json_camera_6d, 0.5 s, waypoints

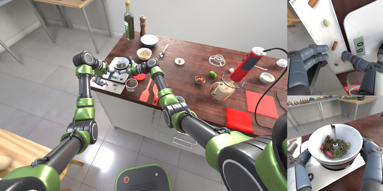R -147 -202 900, -71 -32 63, 65 -63 42, 99, tips 0 -57 145, 12 59 147, -12 58 146. L -242 -89 856, 0 56 83, 71 -58 39, 29, tips 0 24 130, 12 -23 131, -12 -22 130. Base. Head -9 56. Camera 696, 0 -55 -83
{"right": {"position": [-0.147, -0.202, 0.900], "rotation": [-0.267, -0.708, -0.654, 0.654, -0.632, 0.417], "gripper": 0.099, "thumb": [0.000, -0.057, 0.145], "index": [0.012, 0.059, 0.147], "middle": [-0.012, 0.058, 0.146]}, "left": {"position": [-0.242, -0.089, 0.856], "rotation": [-0.701, -0.593, 0.397, 0.714, -0.583, 0.389], "gripper": 0.029, "thumb": [0.000, 0.024, 0.130], "index": [0.012, -0.023, 0.131], "middle": [-0.012, -0.022, 0.130]}, "base": [0.000, 0.000, 0.000], "head": [-0.149, 0.979]}

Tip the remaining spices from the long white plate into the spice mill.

{"right": {"position": [-0.147, -0.202, 0.900], "rotation": [-0.267, -0.707, -0.654, 0.654, -0.632, 0.417], "gripper": 0.084, "thumb": [0.000, -0.029, 0.145], "index": [0.012, 0.036, 0.147], "middle": [-0.012, 0.032, 0.147]}, "left": {"position": [-0.242, -0.089, 0.856], "rotation": [-0.700, -0.594, 0.397, 0.714, -0.582, 0.389], "gripper": 0.030, "thumb": [0.000, 0.024, 0.129], "index": [0.012, -0.023, 0.130], "middle": [-0.012, -0.023, 0.131]}, "base": [0.000, 0.000, 0.000], "head": [-0.149, 0.979]}
